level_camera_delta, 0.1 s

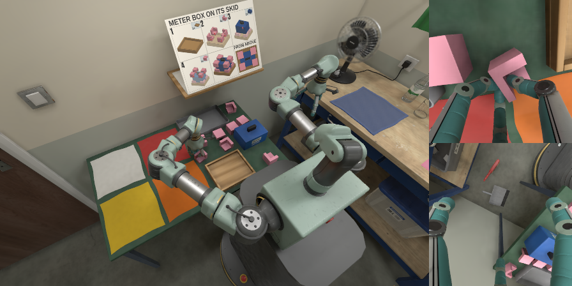R 517 771 833, 0 100 0, -87 0 -50, 142, tips 0 -82 147, 71 41 147, -71 41 147. L -100 955 627, 0 100 0, 71 0 -70, 7, tips 0 19 146, 7 -5 144, -6 -5 144. Base. Camera 993, 0 81 59, 100 0 0

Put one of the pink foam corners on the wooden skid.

R500500500500500500500 L501478498500500500493t500488495i496506497m503508497 B500500500
